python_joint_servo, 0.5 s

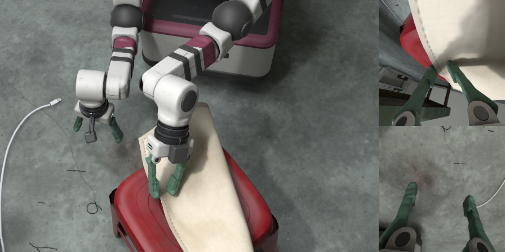R joints 31 0 77 -3 -105 13, 494 -228 139, 4 -8 -100, -8 -99 7, 100. L joints 71 -15 36 -13 -67 -109, 685 0 316, 61 -4 -79, -47 78 -41, 23. Torso joints 97. Camera 1052 140 1297, -47 -10 -88, -20 98 -1
right.servo_j([0.548, -0.006, 1.342, -0.048, -1.832, 0.220])
right.gripper.move(0.100)
left.servo_j([1.234, -0.256, 0.621, -0.222, -1.164, -1.904])
left.gripper.move(0.023)
torso.move(0.097)

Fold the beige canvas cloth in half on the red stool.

right.servo_j([0.549, -0.006, 1.339, -0.048, -1.832, 0.220])
left.servo_j([1.227, -0.253, 0.628, -0.214, -1.169, -1.910])
left.gripper.move(0.030)
